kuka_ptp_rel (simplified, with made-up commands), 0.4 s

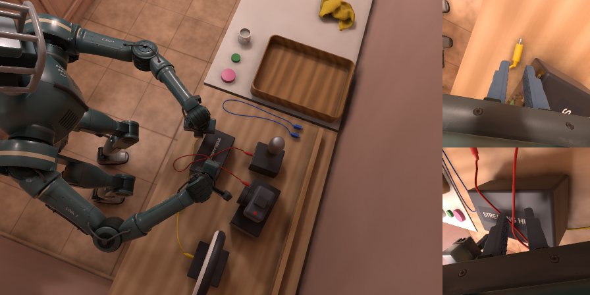R joints 67 39 -51 77 -92 80 52, 595 -183 114, 22 53 -82, -32 -75 -58, 23. L joints 83 -5 -81 51 -108 100 138, 547 -18 60, 2 17 -99, 99 -11 0, 21. Torso joints 309. Base. Camera 563 -469 1171, 5 33 -94, 100 -1 5

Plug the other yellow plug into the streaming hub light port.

R: PTP_REL {A1 0.30, A2 -0.81, A3 -0.22, A4 -1.66, A5 -0.03, A6 0.15, A7 -0.73}
L: PTP_REL {A1 -2.92, A2 0.11, A3 -1.67, A4 -2.15, A5 -1.40, A6 -3.61, A7 -1.33}
L: GRIP(21.0)
SET_torso({t1 -1.1})
